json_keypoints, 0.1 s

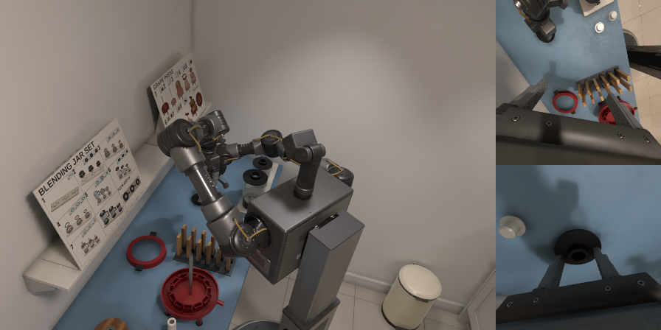R 656 -28 35, 23 26 -94, -75 66 0, 56. L 478 82 341, 0 0 -100, -100 5 0, 110. Base. Camera -523 870 1364, 56 -57 -60, -65 -75 10
{"right": {"points": [628.5, -59.0, 147.7, 684.2, -53.1, 35.0, 627.1, -3.4, 34.9]}, "left": {"points": [477.6, 82.7, 461.3, 413.0, 85.5, 341.1, 542.8, 79.0, 341.4]}, "base": [0.0, 0.0, 0.000]}

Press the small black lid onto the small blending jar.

{"right": {"points": [629.3, -57.6, 142.1, 669.8, -38.5, 29.4, 642.9, -15.1, 29.3]}, "left": {"points": [477.2, 82.6, 461.2, 412.8, 85.3, 340.9, 542.7, 78.9, 341.5]}}
